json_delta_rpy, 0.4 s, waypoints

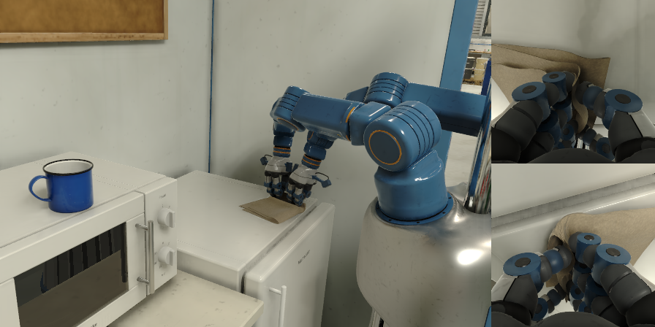R 507 179 887, 4 27 -96, -50 84 21, 0, tips 0 -13 113, 17 4 117, -16 4 118. L 583 219 887, -20 12 -97, 46 -86 -21, 0, tips 0 13 114, 14 -7 116, -16 -6 119. Camera -715 722 1426, 91 -27 -31, -27 -96 5

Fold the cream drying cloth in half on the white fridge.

{"right": {"position": {"x": 1.0, "y": -4.7, "z": 0.2}, "rotation": {"roll": -0.1, "pitch": 0.2, "yaw": -0.1}, "grip": 0.05, "thumb": {"thumb_x": 0.0, "thumb_y": -8.0, "thumb_z": 1.0}, "index": {"index_x": -1.0, "index_y": 14.0, "index_z": 2.1}, "middle": {"middle_x": 1.0, "middle_y": 13.1, "middle_z": 1.1}}, "left": {"position": {"x": 3.2, "y": -3.1, "z": 0.3}, "rotation": {"roll": 0.0, "pitch": -0.1, "yaw": 0.1}, "grip": 0.19, "thumb": {"thumb_x": 0.0, "thumb_y": 18.0, "thumb_z": 2.0}, "index": {"index_x": 1.0, "index_y": -23.0, "index_z": 3.0}, "middle": {"middle_x": 0.0, "middle_y": -21.0, "middle_z": 2.0}}}
